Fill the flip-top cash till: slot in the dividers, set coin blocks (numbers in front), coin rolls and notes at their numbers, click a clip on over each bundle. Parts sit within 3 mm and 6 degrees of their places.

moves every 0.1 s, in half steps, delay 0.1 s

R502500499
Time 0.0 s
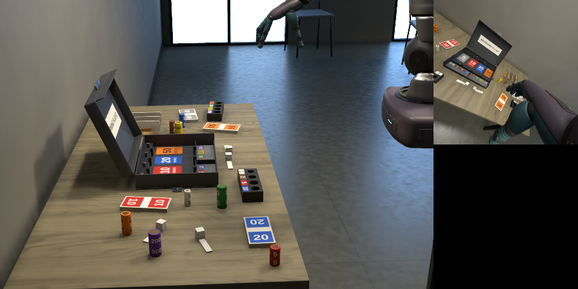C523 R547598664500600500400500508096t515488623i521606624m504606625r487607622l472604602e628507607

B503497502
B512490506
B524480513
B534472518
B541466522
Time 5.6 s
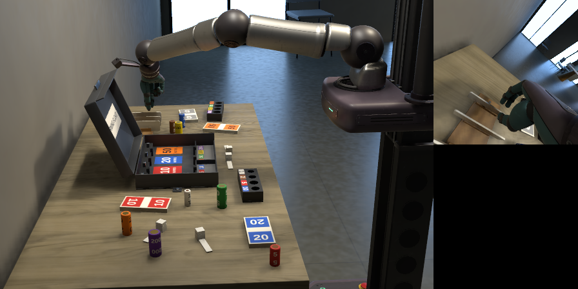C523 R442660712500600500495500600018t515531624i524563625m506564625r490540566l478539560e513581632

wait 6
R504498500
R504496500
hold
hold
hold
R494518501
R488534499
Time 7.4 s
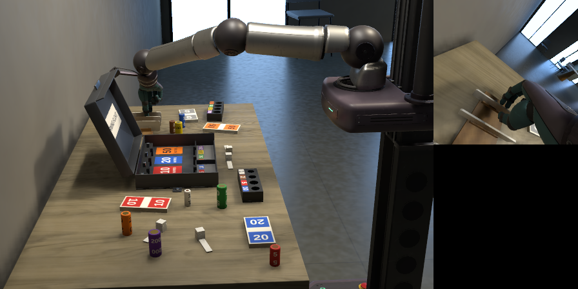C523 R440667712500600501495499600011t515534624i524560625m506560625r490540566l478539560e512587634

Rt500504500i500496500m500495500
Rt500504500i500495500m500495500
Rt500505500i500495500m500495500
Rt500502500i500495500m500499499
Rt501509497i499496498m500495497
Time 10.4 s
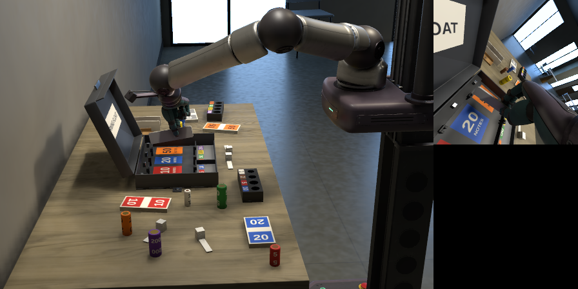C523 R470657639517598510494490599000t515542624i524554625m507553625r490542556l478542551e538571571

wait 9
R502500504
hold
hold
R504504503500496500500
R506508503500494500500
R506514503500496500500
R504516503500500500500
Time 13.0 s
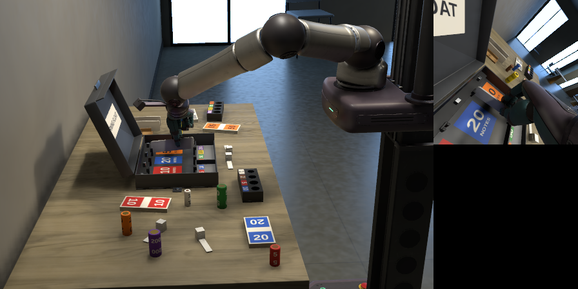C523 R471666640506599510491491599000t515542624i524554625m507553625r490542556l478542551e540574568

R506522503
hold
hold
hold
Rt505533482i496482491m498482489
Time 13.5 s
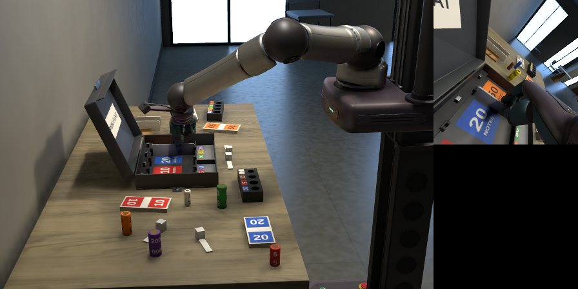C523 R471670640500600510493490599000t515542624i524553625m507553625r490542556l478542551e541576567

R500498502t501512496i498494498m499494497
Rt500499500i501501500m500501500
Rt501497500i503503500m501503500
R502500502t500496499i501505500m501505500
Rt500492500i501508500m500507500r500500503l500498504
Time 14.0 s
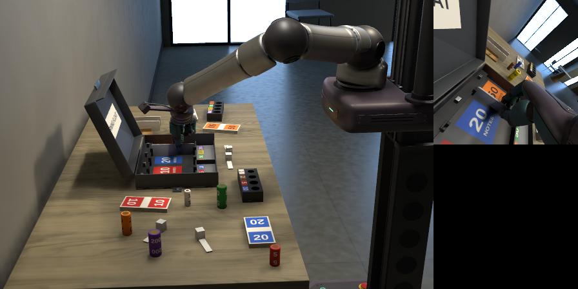C523 R471670640500600510493490599002t515539624i524556625m507555625r490542556l478542551e541576567

Ri500505500r500499504l500499503
Rt500496501i500502500m499503500r500500505l501498506
R502482504t500497500i500502500m500503500r500500504l500500503
R503450506r500500504l500500503
R504426534498500500500r500500502l500500502
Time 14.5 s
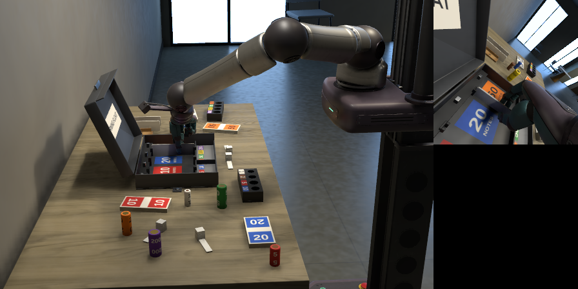C523 R471669640500600510493490599016t515531624i524562625m506563626r490542562l478540557e541576567

R508420580496500500500r500500502
R508436630494502501500
R498458663492502501500r500499501l501500501
R475478676492502501500r500499501
R445490672492502501500
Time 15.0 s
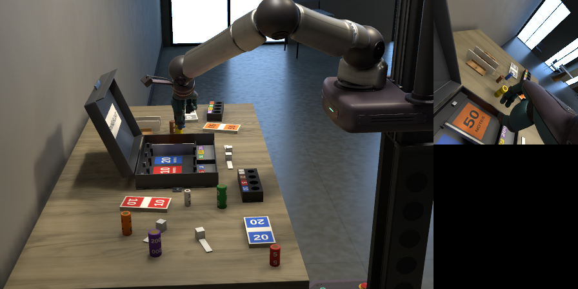C523 R472656660500600506494494600018t515530624i524563625m507564626r490541565l479540559e536564576

R413496660494502501500r500499501l500499501
R387498647494502501500
R379502632
R381506617494500501500
R403512593
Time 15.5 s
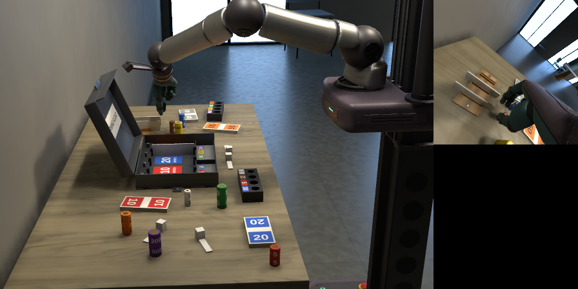C523 R452656690501600502495498600018t515530624i524563625m507564626r490540566l479539560e519568605

R431522563
R460522535498500502500
R482516514
hold
R500502502
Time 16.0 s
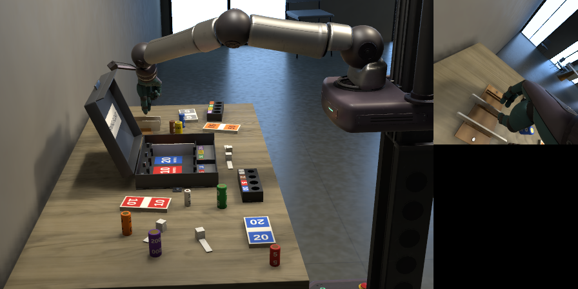C523 R440659701500600500495500600018t515530624i524563625m507564626r490540566l479539560e513579624

hold
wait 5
R502498498
hold
hold
hold
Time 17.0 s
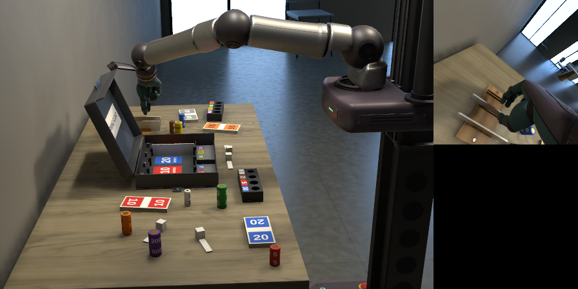C523 R440660701500600500495500600018t515530624i524563625m507564626r490540566l479539560e513579624

hold
R502516498
R500534498t500504500i500495500m500494499
R500548498
R500546498i500495500m500495500
R502534500t500503500i500495500m500496500
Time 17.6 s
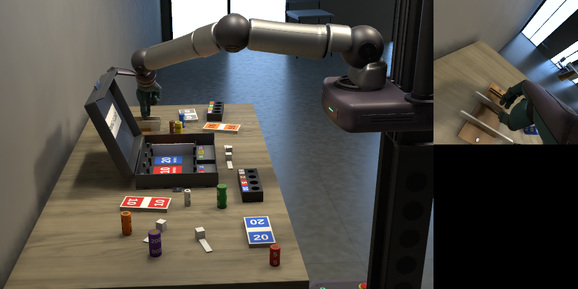C523 R440665700500600500495500600011t515533624i524559625m507559625r490540566l479539560e513582625

Rt500503500i500495500m500496500
Rt500503500i500495500m500495500
Rt500504500i500494500m500495500
hold
Rt499500500i499498499m499499500
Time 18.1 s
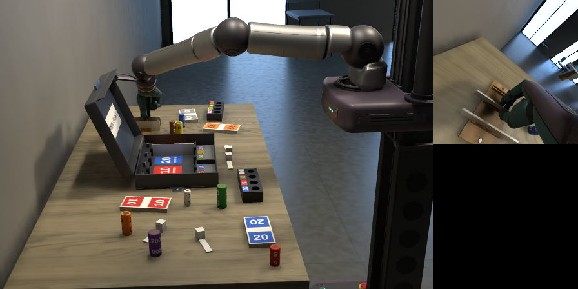C523 R440668700500600500495500600001t515537625i525553626m507553626r490540566l479539560e512585625

Rt501517493i497491495m499492495r500500499l500501498
Rt504534482i495483491m498484490r500500497l501500497
Rt507543473i494478488m498479486l501500497
Rt507541474r500500497l501501497
R502482498i496476487m498479486r500500497l501501497
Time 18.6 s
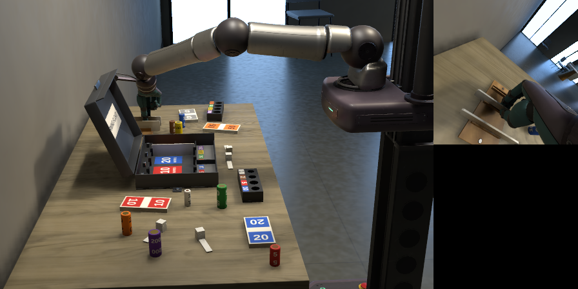C523 R440668701500600500495500600000t515541623i522552625m506552625r490540563l479539557e512585625

R503456496
R516426482t507539475r500500497l500500498e508454467
R537404457502500498500e520426433
R564408428503500496500r500501497l500500498e534412399
R589432400503500494500e547414375
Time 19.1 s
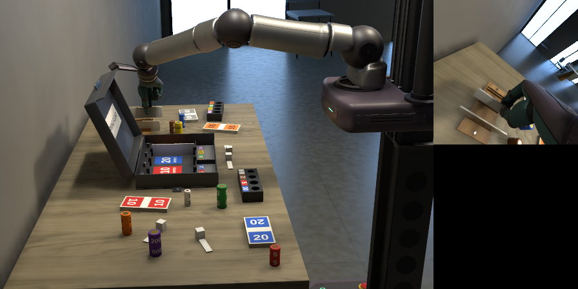C523 R443657697500600500495500600000t515541623i523552625m506552625r490540559l479540553e514578621

R604462380505500491500
R611482371505500491500r499501499l500501499
R606490364505500489500
R597494357505500489500
R580496347505500489500m498478486r500501499l500501499
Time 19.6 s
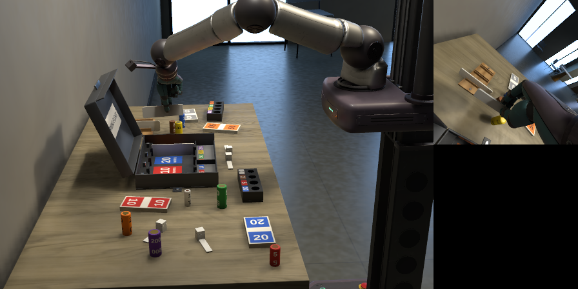C523 R462650672505600504494497600000t515541623i523552625m506552625r490541557l478541552e525564594

R561500339507500489500
R538500332507500489500
R515502331506500487500
R500508339505500489500
R494520356505500489500
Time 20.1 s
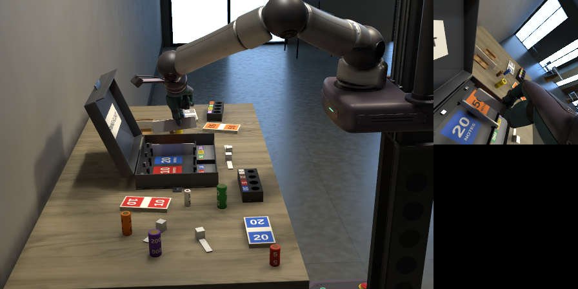C523 R472650639512599508494493600000t515541623i523552625m506552625r490542556l478542551e541563572

R494532390
R497538430
R500534464500500498500
R500522486500500498500t506539476m498478485r500501499
hold
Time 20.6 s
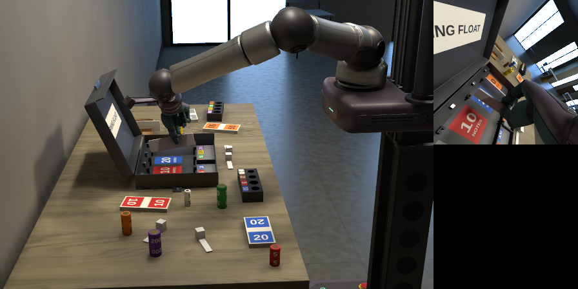C523 R471656621516598510493491599000t515541623i523552625m506552625r490542556l478542551e544570566

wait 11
R502498504
hold
hold
R501504506502498500500
R499508506
R499514506502500502500t505538477i495477488
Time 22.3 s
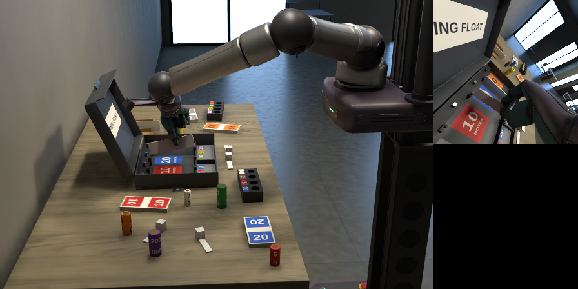C523 R471657621517598510493491599000t515541623i523552625m506552625r490543556l478542551e544571566

R501516506
R503522506e494524497
R502524504
R502522502500500502500
R502518502499500506500
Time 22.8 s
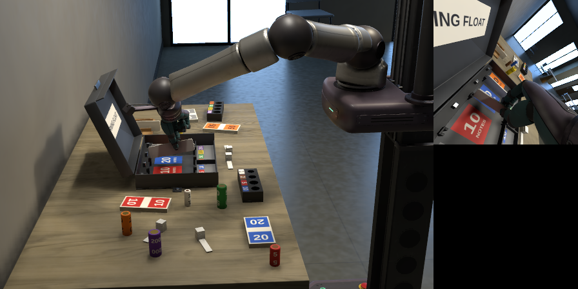C523 R471661622516598511493490599000t515541623i523552625m506552625r490543556l478542551e543574565

R504514501499498512500
R507512505500498516500
R509514505498498520500
R508518503498498520500
R508524503498500518500
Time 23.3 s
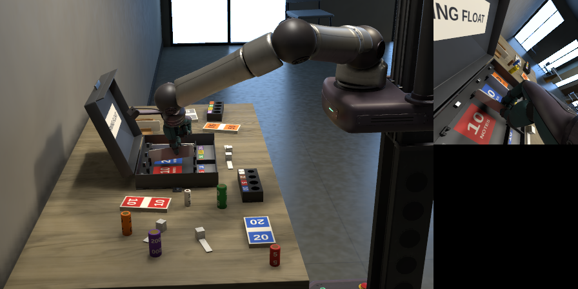C523 R471665622509599511493489599000t515541623i523552625m506552625r490543556l478542551e546575563

R508528503500500514500
R506522503
hold
hold
hold
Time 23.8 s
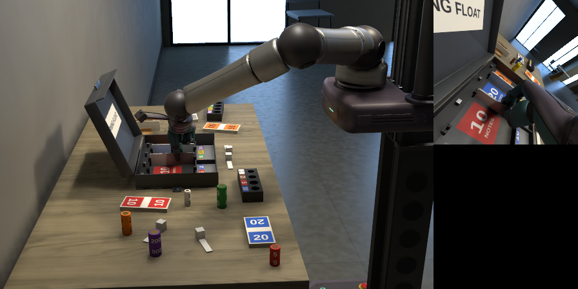C523 R471669622500599511494489599000t515541623i523552625m506552625r490543556l478542551e548578560

hold
Rt502521491i497488495m499488493
R502498504t500499500i500499500m500499500
Rt500498500i500502500m500502500
Rt500497500i500504500m501504500
Rt500495500i500509500m500508500r500499502l500499501
Rt500494501r500498506l501497503
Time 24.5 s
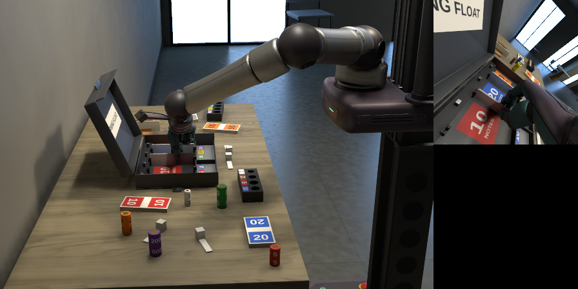C523 R471669622499599511494489599002t515537623i523554625m506554625r490543556l478542551e548578560

Ri501505500m500505500r500499504l501498505
Rt501499501i501501500r500497504
Rr500499505l500500502
Rl500500503
hold
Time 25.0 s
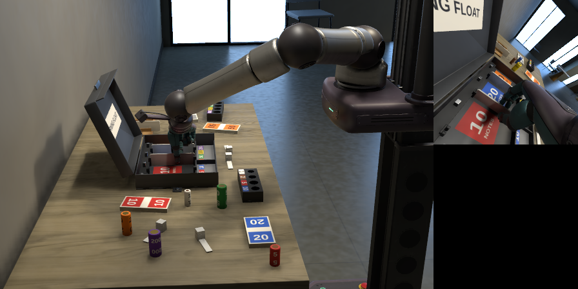C523 R472669622500599511494489599014t515532625i524561626m506561625r490540562l479539556e548578560

Rr500500502l500500503
hold
Rr500500501
hold
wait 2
R500470502t500498500i500502500m500502500
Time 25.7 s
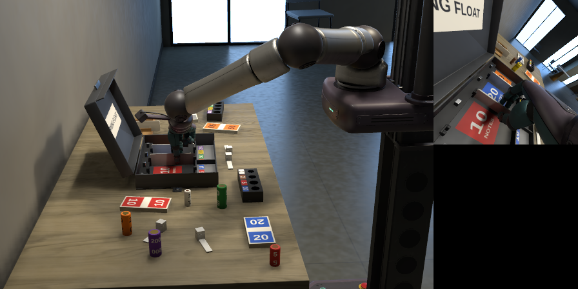C523 R472669622500599511494489599014t515533625i524561626m506561625r490540566l478539559e548578560

R499442510
R490422548498500500500i500502500
R481424591496500500500
R470444635494500501500
R465468659492502499500
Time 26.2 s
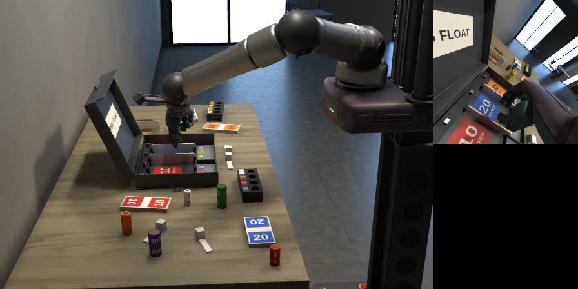C523 R469658630500600510494490599017t515531625i524563626m506563625r490540566l478539559e547571563

R462486670492502499500
R461494674492500501500
R459496674492500501500
R455498673492500501500
R444498670494500501500
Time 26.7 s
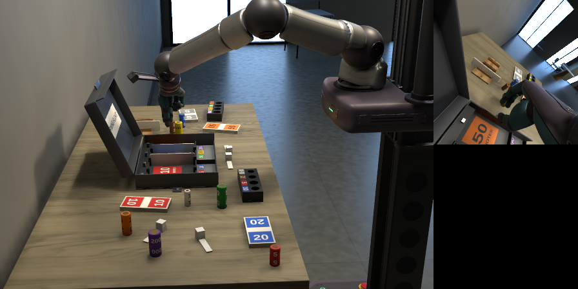C523 R461656664500600504494496600018t515531625i524563626m506563625r490540566l478539559e530565584

R433500657494500501500
R416502619
R406506574
R422516534498500502500
R447524513
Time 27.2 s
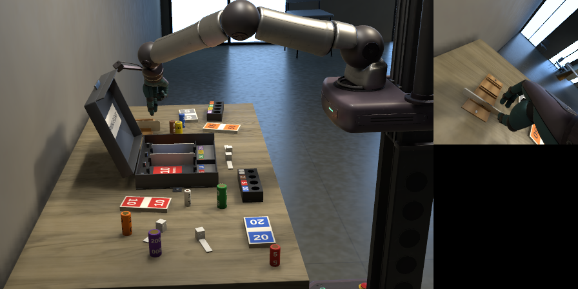C523 R445656689501600500495500600018t515531625i524563626m506563625r490540566l478539559e517571610

R474522503
hold
hold
hold
hold
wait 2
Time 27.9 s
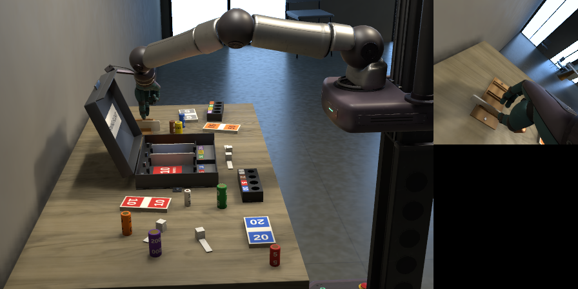C523 R440660690500600500495500600018t515531625i524563626m506563625r490540566l478539559e514578616

hold
hold
R504498500
hold
hold
R502498500
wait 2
R502518500500502500500
R502536500t500506500i500494500m500495500e494534501
R502548500500502498500
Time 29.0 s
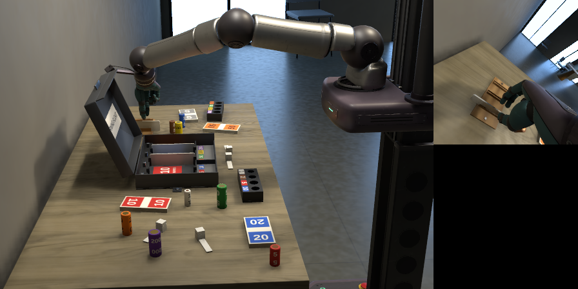C523 R440660689500600500495500600018t515531625i524563626m506563625r490540566l478539559e514578616

R502548500t500506500i500494500m500495500
R502532500t500505500i500494500m500495500
R504518500t500505500i500494500m500495500
Rt500505500i500494500m500495500
Rt500502499i499497499
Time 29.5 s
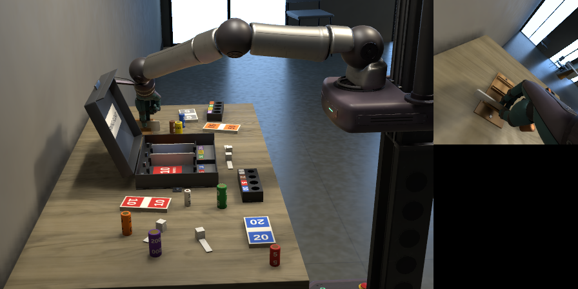C523 R440668689501600500496500600002t515538625i524555626m506555625r490540566l478539559e513584616

Rt502519492i497490496m500493496r500500499l501500499
Rt504536481i495482491m499485491r500500497l501500497
Rt507546470i493476487m498480486
Rt507544471r500500497
Rt508543472i495475487r500500497l501500498
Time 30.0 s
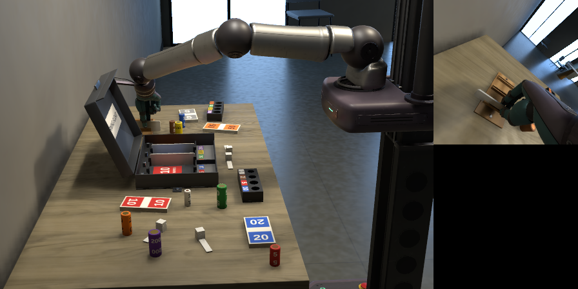C523 R440668689501600500496500600000t514541624i523553626m505553625r490540564l479539557e513584616

Ri493476487r500500497l501501498
R500482500m498480487r500500497l500501498
R502452500r500500497l500500498
R506408499l500500498
R516366500r500501498l500501498
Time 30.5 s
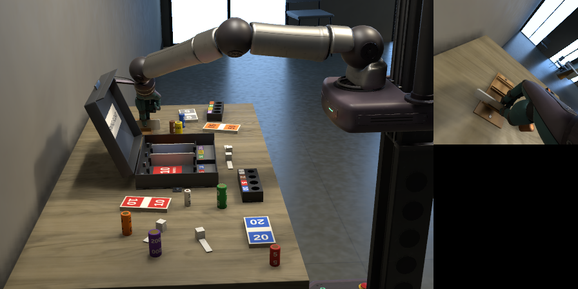C523 R440666689501600500496500600000t515542624i524553626m506553625r490540560l479540554e514583616

R543360491
R579386470
R598428429501500496500r499501499l500501499
R593462384503500494500
R576484348505500489500e566472369
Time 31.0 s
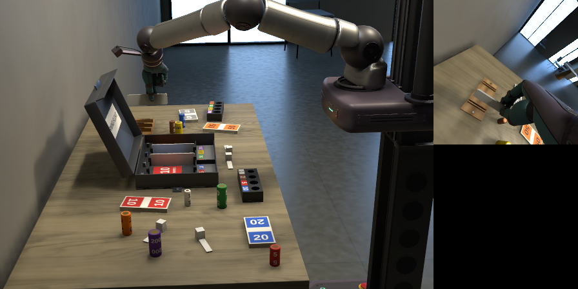C523 R450643685501600500496500600000t515542624i524553626m506553625r490541558l479541552e521563606

R559496327507500489500r500501499
R548500319507500489500
R544500315507500489500
R540500316507500489500
R538500316507500489500
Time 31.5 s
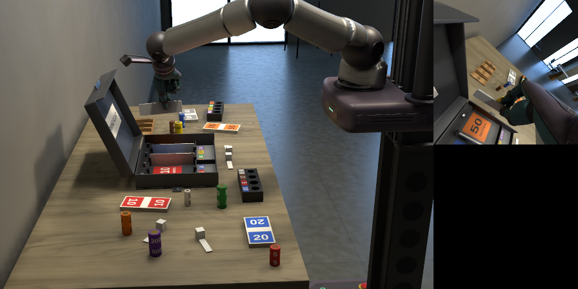C523 R462641652507600504495496600000t515542624i524553626m506553625r490542556l478542551e535559581

R536504316507500489500
R536512316505498489500
R532534337505498489500
R526564368503500492500e525558455
R519582411503500494500
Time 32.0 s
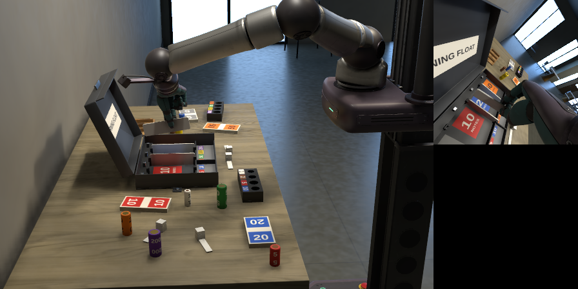C523 R469643615514599509494492599000t515542624i524553626m506553625r490542556l478542551e548563566

R512578450
R507558479
R503532494
R502514500498500500500
hold
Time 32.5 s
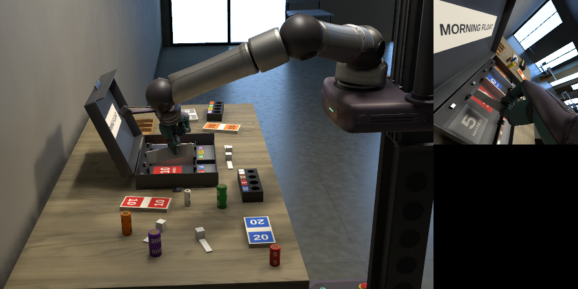C523 R472657603517598511494490599000t515542624i524553626m506553625r490542556l478542551e549573561

R502500502
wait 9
R500498504
hold
hold
R500504504496502500500
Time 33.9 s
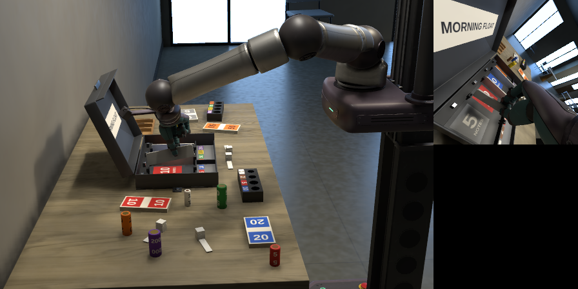C523 R472657603517598510494491599000t515542624i524553626m506553625r490542556l478542551e548573561

R502508504494504501500
R503514506494506501500
R503516508
R503522506
R502524504
